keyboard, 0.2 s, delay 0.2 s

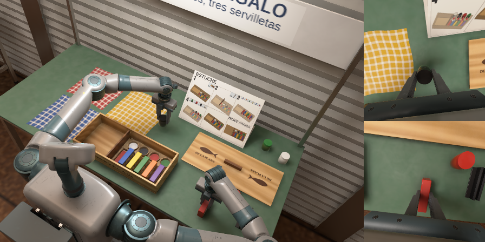R 224 1340 620, 0 100 0, 86 0 -51, 27. L 4 1304 1095, 0 100 0, 87 0 -49, 47. Base. Camera 1390, 6 77 64, 100 -8 0

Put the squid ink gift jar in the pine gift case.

R> x7 L> a33 r16 w3 x6
